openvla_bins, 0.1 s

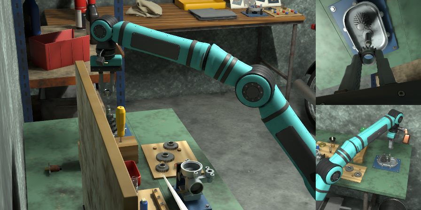R -184 -59 1904, 0 92 39, -100 3 -9, 24. Base. Camera 1730, 0 -92 -39

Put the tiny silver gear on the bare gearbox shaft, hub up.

128 134 131 128 128 128 0 128 128 128
